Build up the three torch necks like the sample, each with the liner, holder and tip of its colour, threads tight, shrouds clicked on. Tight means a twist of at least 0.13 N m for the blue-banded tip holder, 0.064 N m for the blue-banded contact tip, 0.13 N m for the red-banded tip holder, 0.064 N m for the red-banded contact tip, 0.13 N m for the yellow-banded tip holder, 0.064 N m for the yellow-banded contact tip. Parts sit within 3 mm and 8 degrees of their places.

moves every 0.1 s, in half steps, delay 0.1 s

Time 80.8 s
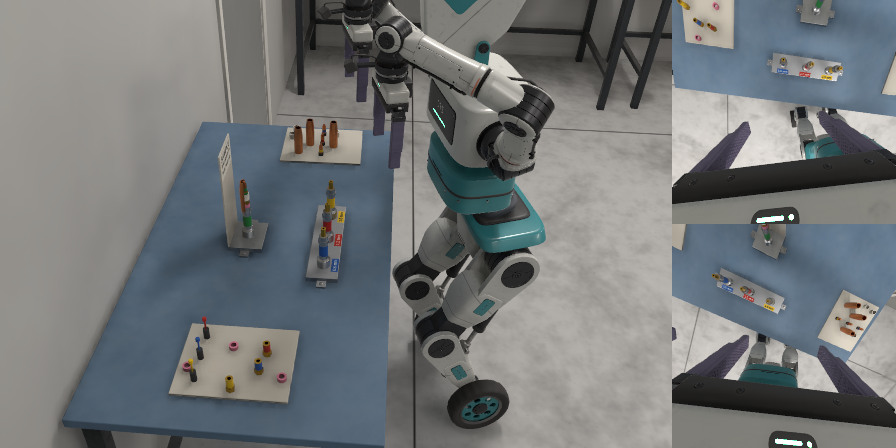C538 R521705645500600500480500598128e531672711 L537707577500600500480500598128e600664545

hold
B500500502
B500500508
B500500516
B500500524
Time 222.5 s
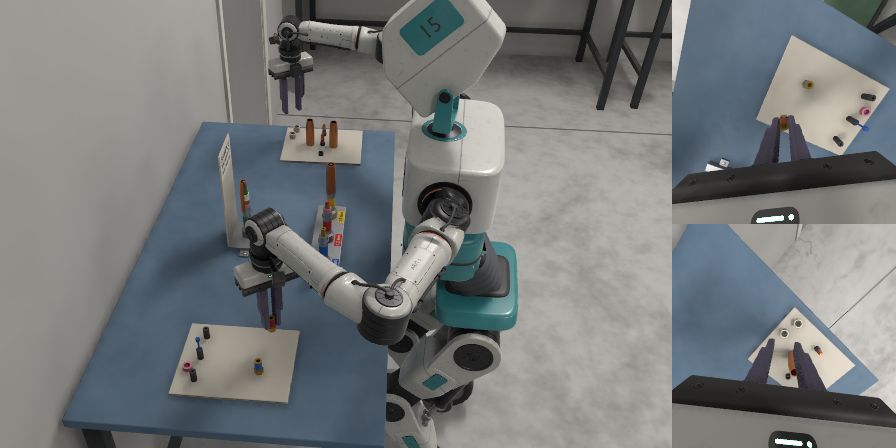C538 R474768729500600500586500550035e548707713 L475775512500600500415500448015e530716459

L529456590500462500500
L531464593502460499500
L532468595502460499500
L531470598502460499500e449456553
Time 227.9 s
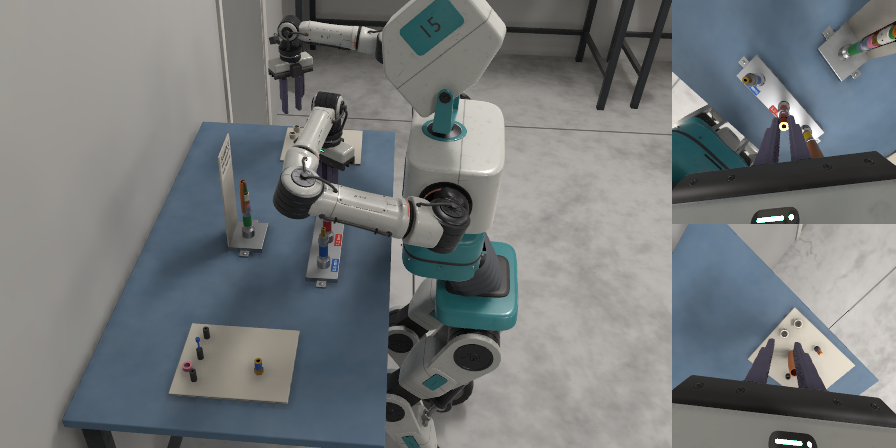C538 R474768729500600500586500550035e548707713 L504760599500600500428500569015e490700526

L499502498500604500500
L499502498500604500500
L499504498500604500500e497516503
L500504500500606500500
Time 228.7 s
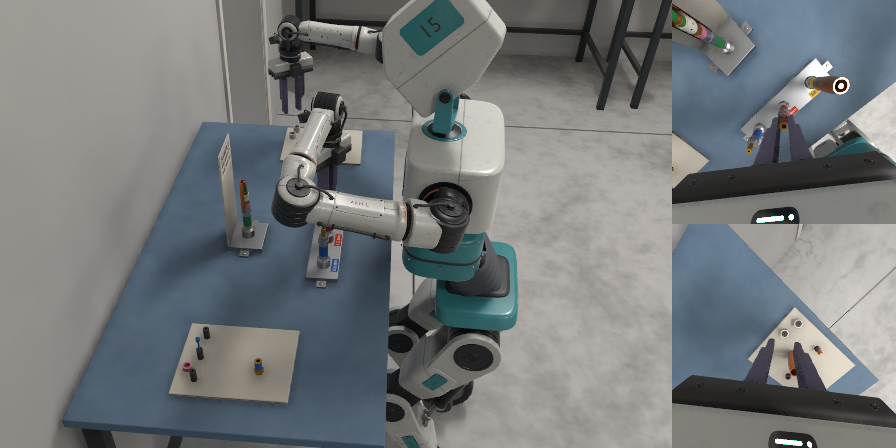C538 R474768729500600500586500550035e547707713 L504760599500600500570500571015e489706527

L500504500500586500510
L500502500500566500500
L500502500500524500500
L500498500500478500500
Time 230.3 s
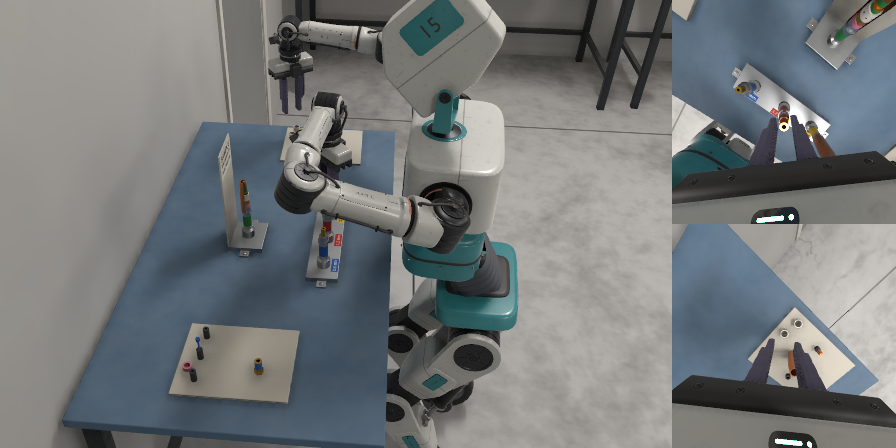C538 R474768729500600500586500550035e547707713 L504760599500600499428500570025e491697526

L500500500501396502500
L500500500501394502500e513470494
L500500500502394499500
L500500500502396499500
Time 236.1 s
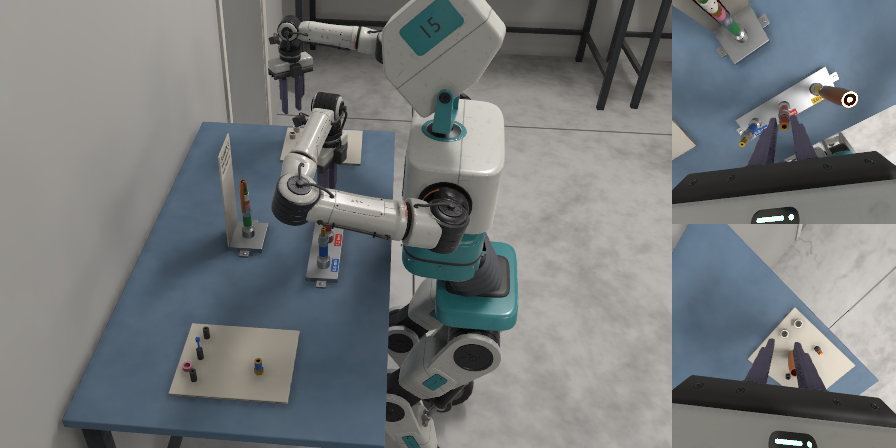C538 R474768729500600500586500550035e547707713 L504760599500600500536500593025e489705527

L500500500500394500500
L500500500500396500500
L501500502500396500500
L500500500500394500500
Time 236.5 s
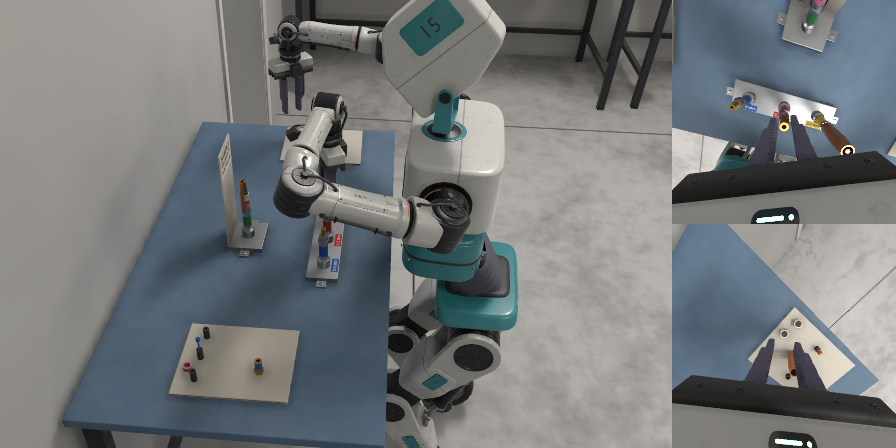C538 R474768729500600500586500550035e548707713 L504760599500600500457500590025e490699526

L500500500500394500500
L500500500500394500500e511470495
L500498500501396502500
L500498500501396502500
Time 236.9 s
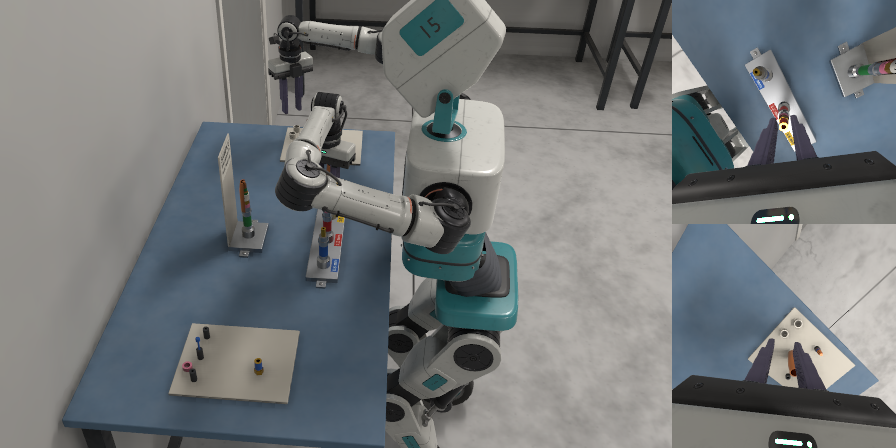C538 R474768729500600500586500550035e548707713 L504761599500600499405500531025e492694525

L500500500502394499500
L500500500502394499500
L500500500500394500500e517468499
L502500499500396500500
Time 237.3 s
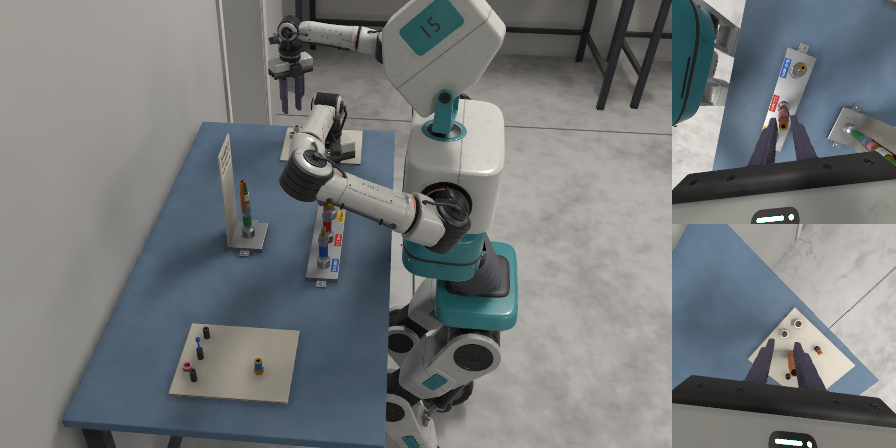C538 R474768729500600500586500550035e548707713 L504760599500600500412500452025e495689525

L500500500500396500500
L500500500500394500500
L500500500500394500500
L500500500500396500500e525464506
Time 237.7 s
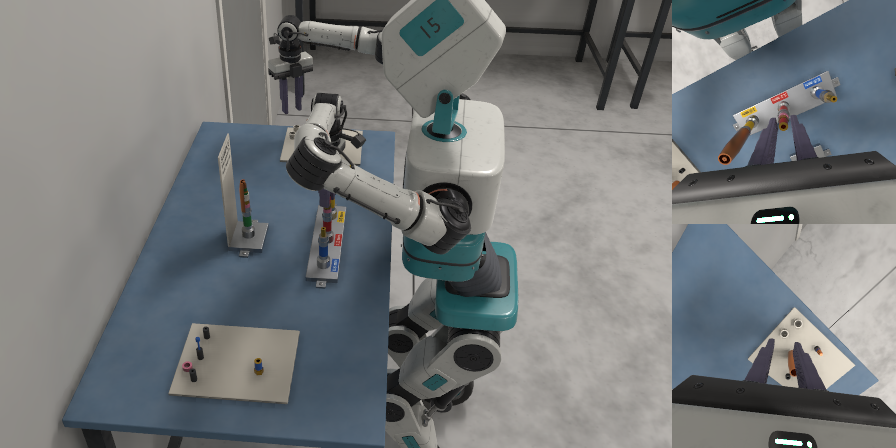C538 R474768729500600500586500550035e547707713 L504760599500600500474500403025e499682525

L500500500500396500500
L500498500500394500500
L500500500500394500500
L500500500500398500475
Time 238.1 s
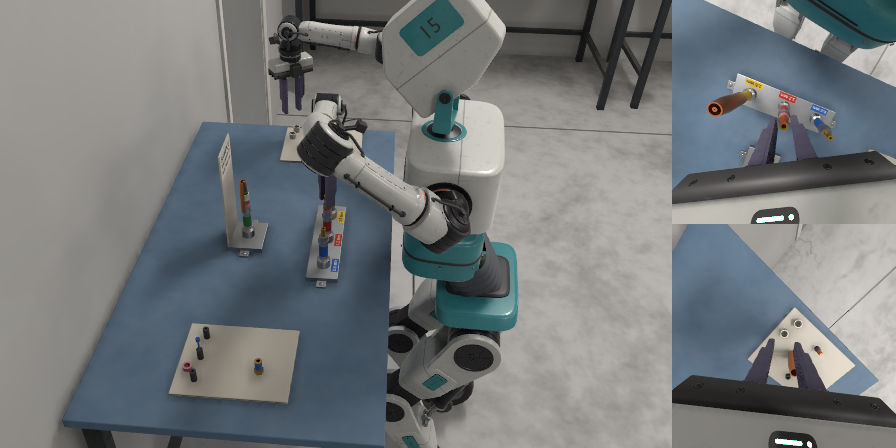C538 R474768729500600500586500550035e547707713 L504760599500600500552500415025e504674526

L500500500500410500500
L500500500500426500500
L500500500500458500500
L500500500500486500500
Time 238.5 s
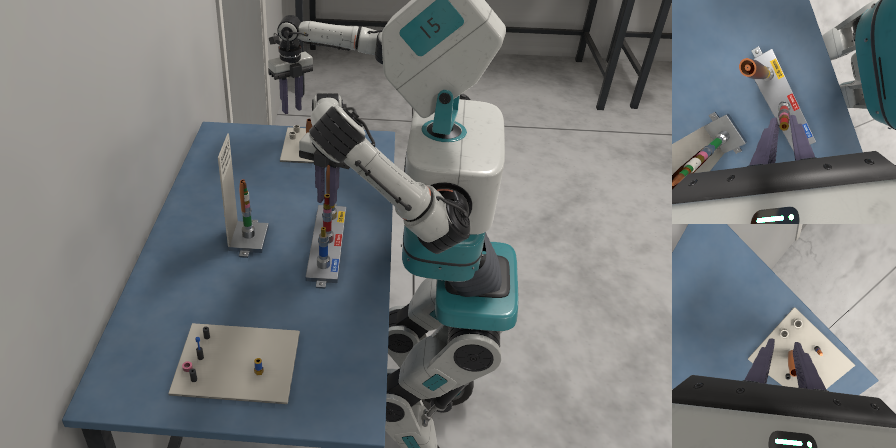C538 R474768729500600500586500550035e547707713 L504760599500600500595500467016e510668528

hold
hold
hold
hold
L500500500499532498500
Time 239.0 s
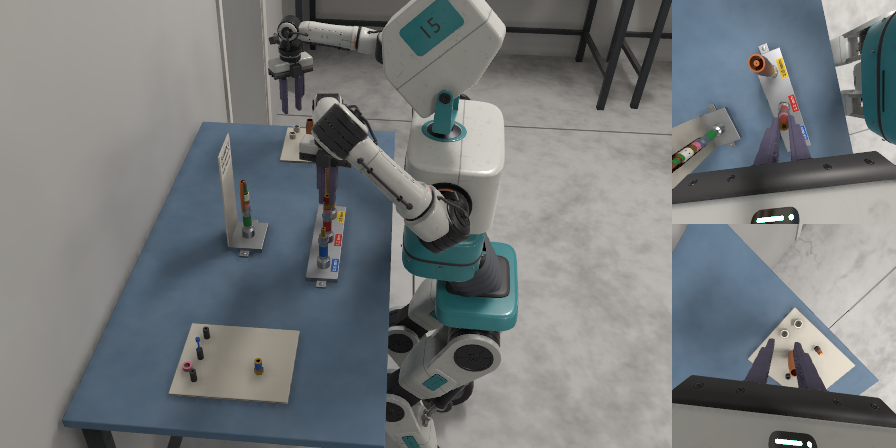C538 R474768729500600500586500550035e547707713 L504760599500600500596500474015e510667529

L500500500499564498500
L500500500500584500500
L500500500500598500500
L500500500500602500500
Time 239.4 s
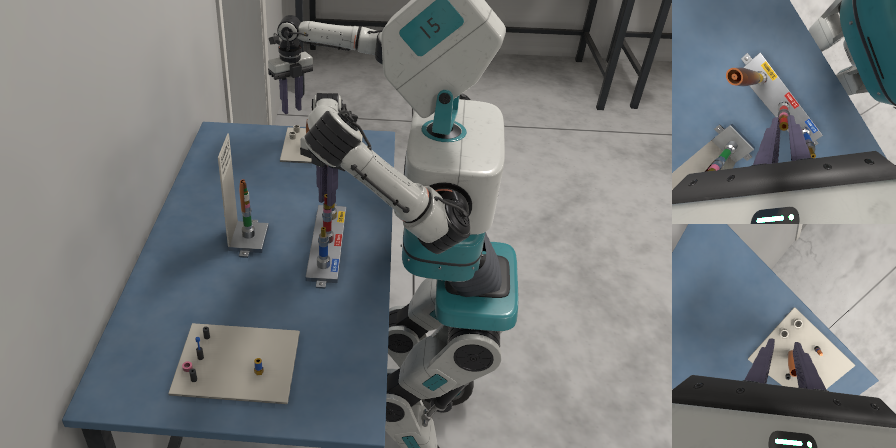C538 R474768729500600500586500550035e547707713 L504760599500600500577500437015e506671527

L500500500500602500500
L500500500500602500500e478528495
L500500500500604500500
L500500500500604500500
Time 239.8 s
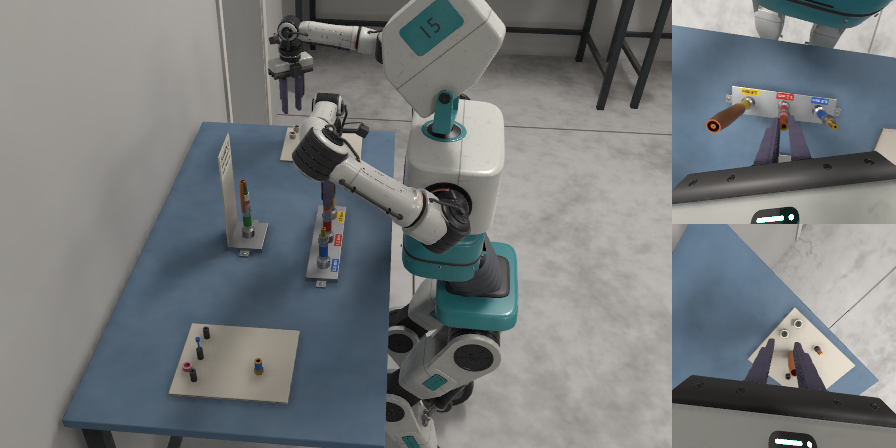C538 R474768729500600500586500550035e548707713 L504761599500600500510500400015e501678526

L500500500500602500500
L500500500500602500500
L499500498500604500500e486526498
L499500498499604498500
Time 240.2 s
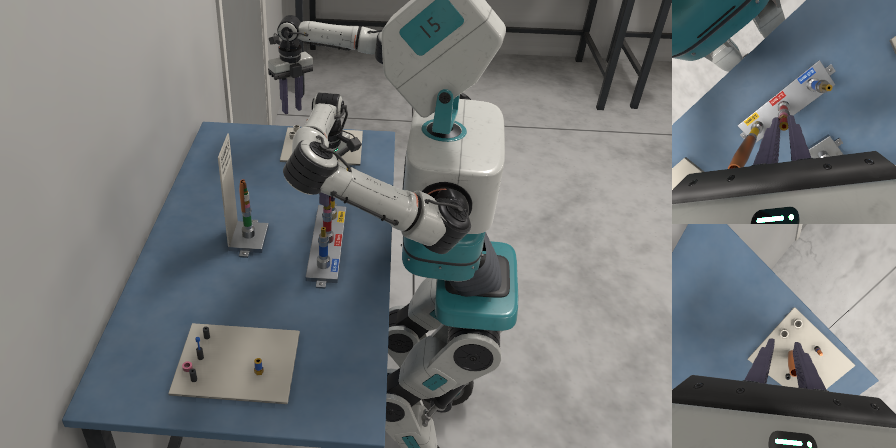C538 R474768729500600500586500550035e548707713 L504761599500600500436500423015e496686525

L499500498500602500500
L499500498500602500500
L499500498500604500500
L499500498500604500500e492520501
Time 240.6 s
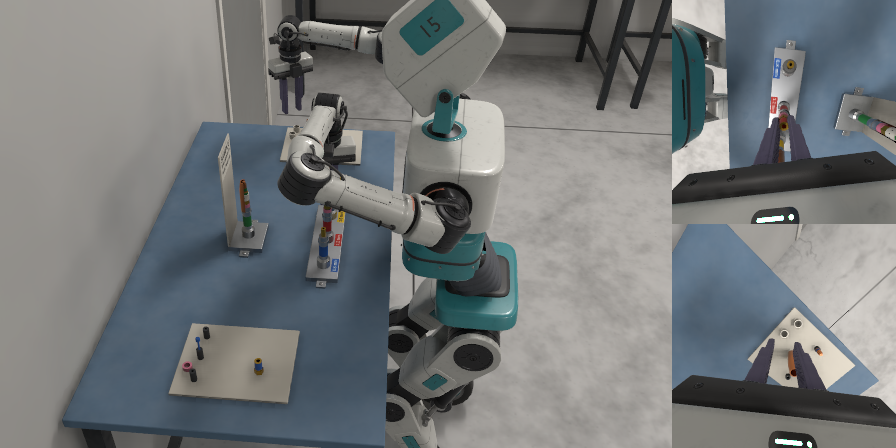C538 R474768729500600500586500550035e548707713 L504761599500600500400500492015e493692525

L499500498498602501500
L499500498498602501500
L499500498500604500500
L499500498500604500500
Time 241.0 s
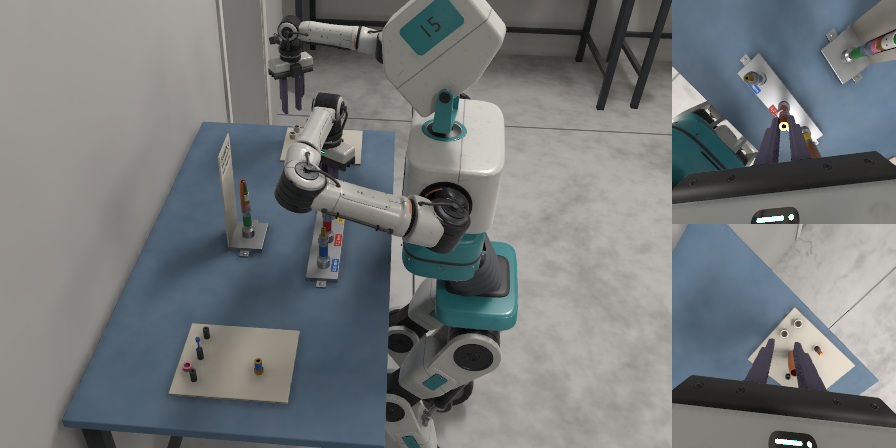C538 R474768729500600500586500550035e548707713 L504761599500600500424500565015e491697525

L499500498500602500500
L499500498500602500500
L497500499500604500500e497514503
L497500499500604500500
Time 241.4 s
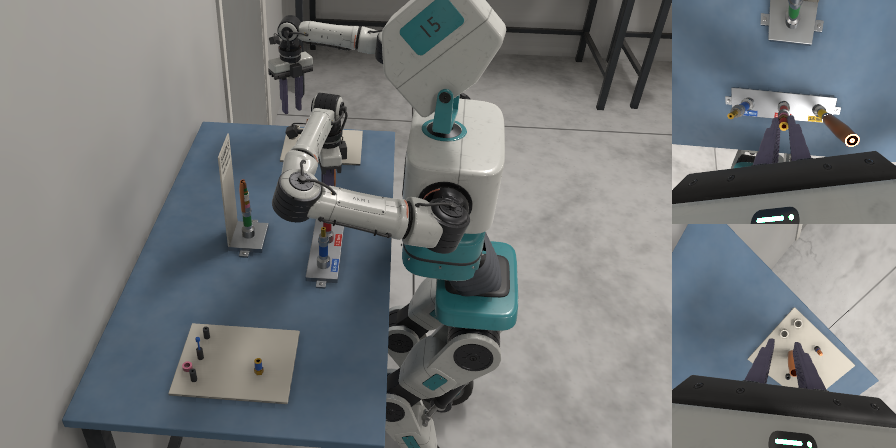C538 R474768729500600500586500550035e548707713 L504761599500600500493500600015e489703526

L497500499501602502500
L498500501501602502500
L498500501500600500514
L498500501500586500513
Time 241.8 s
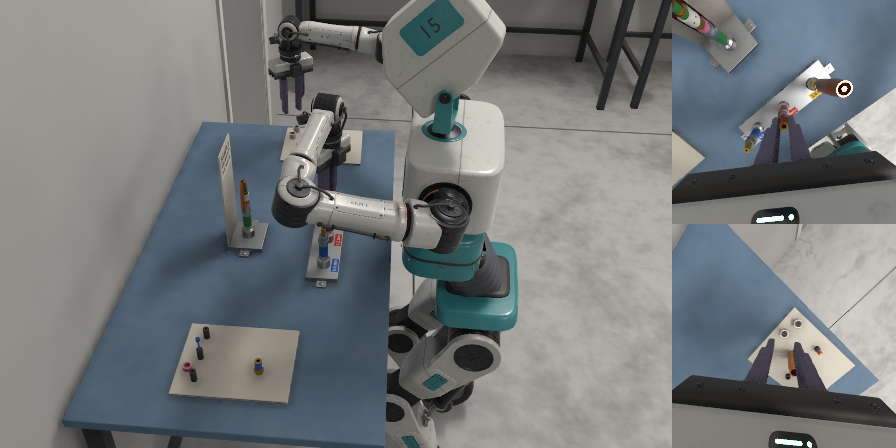C538 R474768729500600500586500550035e547707713 L504761599500600500567500575015e488707527

L498500501501564502500
L500500500501522502500e501494497
L500500500500478500500e506470493
L500500500500438500500e508460490
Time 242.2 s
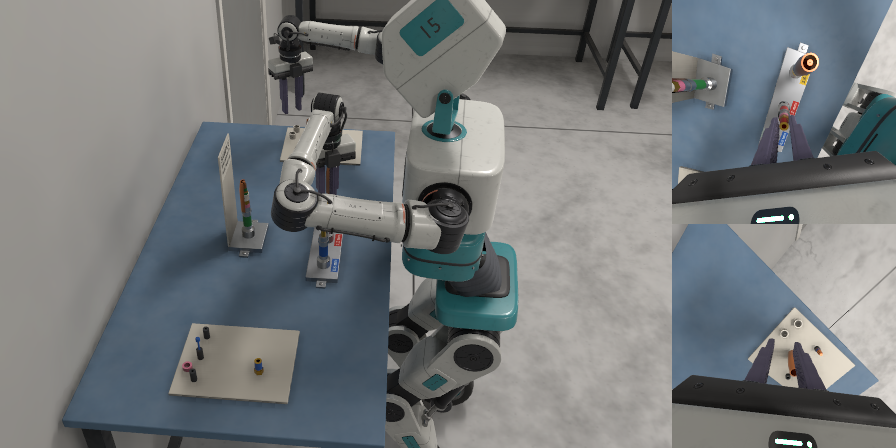C538 R474768729500600500586500550035e547707713 L504761599500600500592500538028e488709527

R500500500 L501500502500408500500
L501502502500396500500
L500502500500396500500e506476495
L500502500500396500500
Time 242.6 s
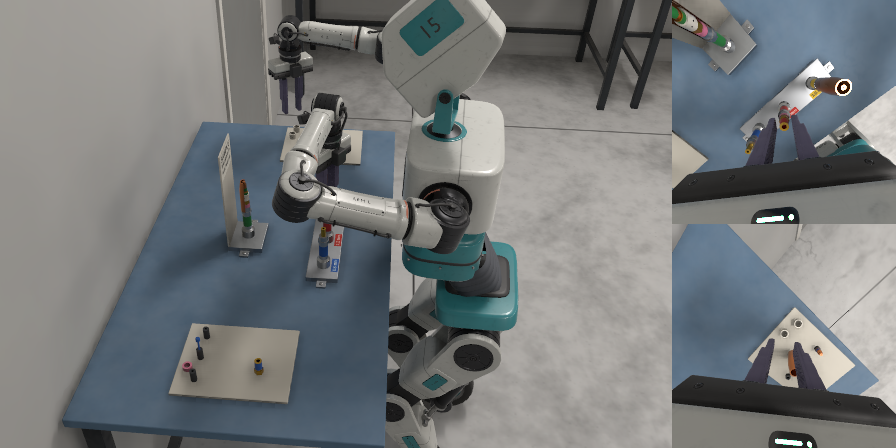C538 R474768729500600500586500550035e547707713 L504761599500600500553500585028e490702526

L500502500502394499500
L500502500502394499500
L500502500500394500500e510474498
L502502499500396500500
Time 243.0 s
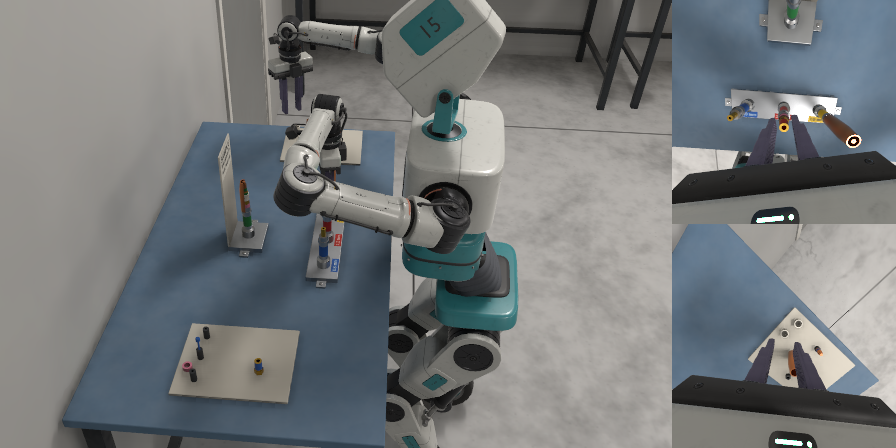C538 R474768729500600500586500550035e547707713 L504761599500600500475500597028e491698525

L500502500500396500500e504488498
L500502500500394500500
L500504500500394500500
L500502500500396500500
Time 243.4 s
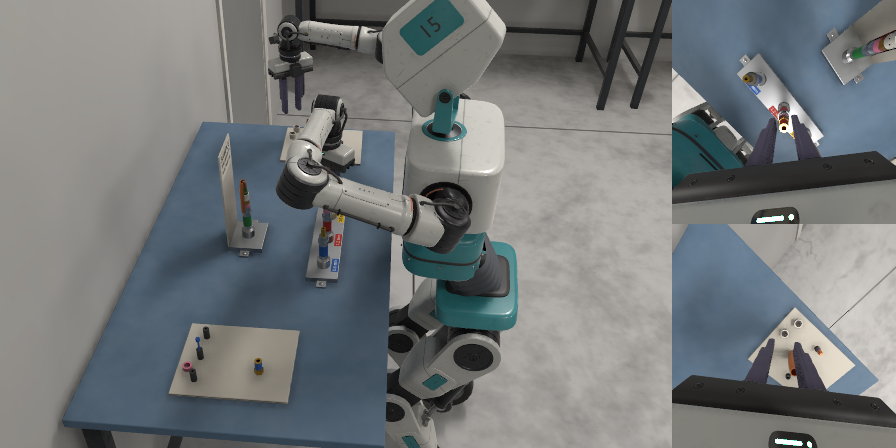C538 R474768729500600500586500550035e547707713 L504762599500600500413500549028e493693525

L500502500500396500500e514470498
L500502500500394500500
L500502500500394500500
L500502500501396502500
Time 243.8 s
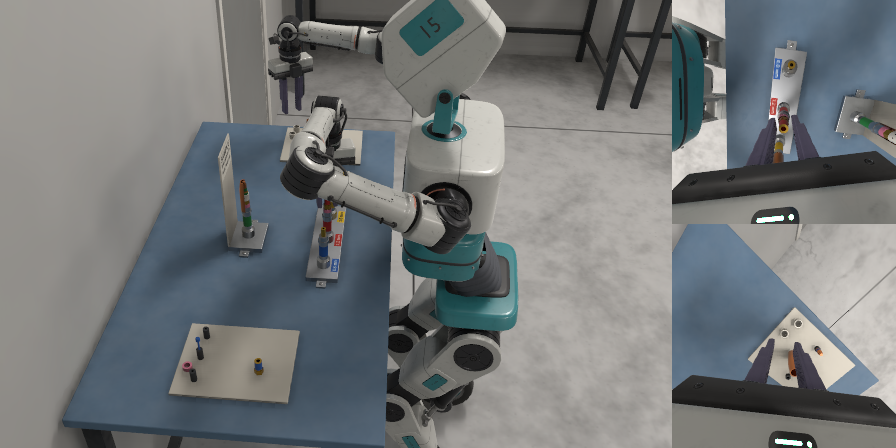C538 R474768729500600500586500550035e547707713 L504763599500600499404500471028e495687525

L500502500501396502500
L500502500500396500500
L500502500500396500500e522466505
L500502500500394500500
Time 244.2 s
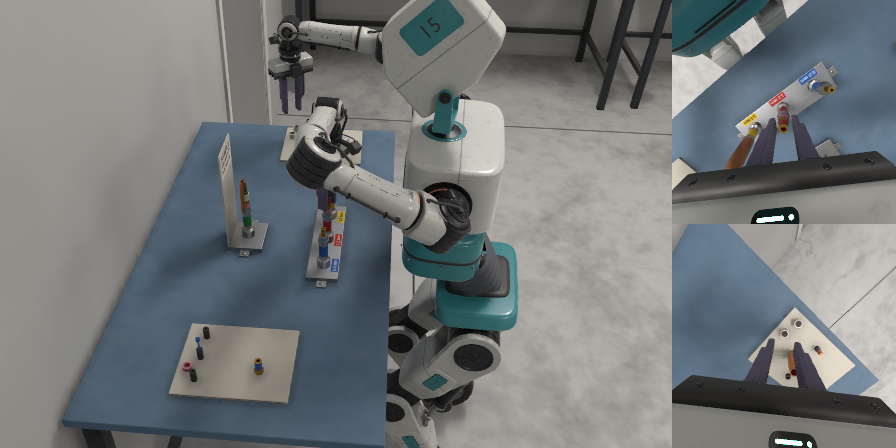C538 R474768729500600500586500550035e547707713 L504763599500600500455500411028e499682526

L502502499500394500500
L500502500500396500500
L500502500500396500500
L500502500500394500500e530462513
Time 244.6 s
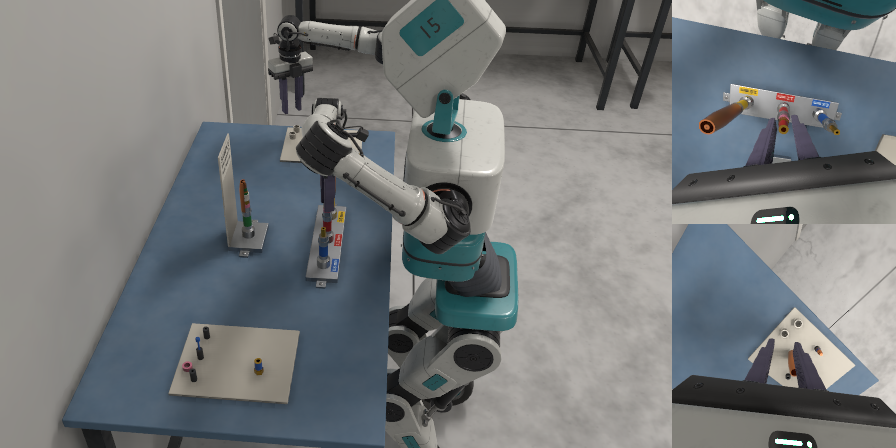C538 R474768729500600500586500550035e547707713 L504764599500600500533500406028e504675527

L500502500500398500472e541454519
L501500502500410500500
L500500500500426500500
L500500500500458500500
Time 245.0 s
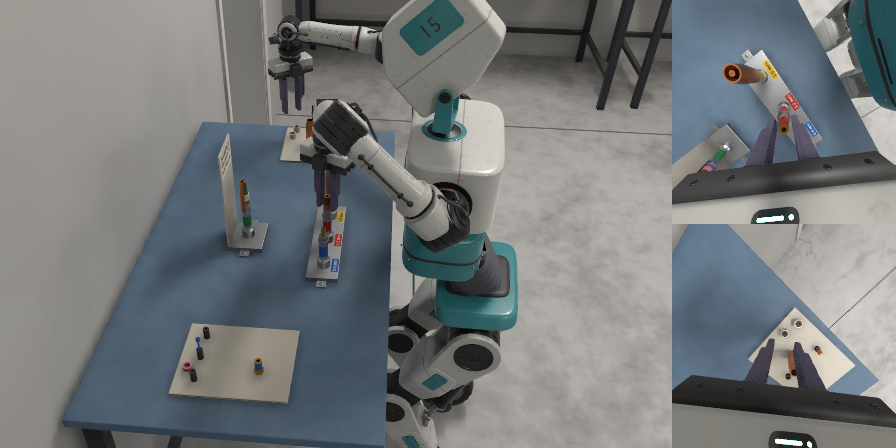C538 R474768729500600500586500550035e547707713 L504764599500600500589500455028e511666531

L500500500500486500500
hold
hold
hold
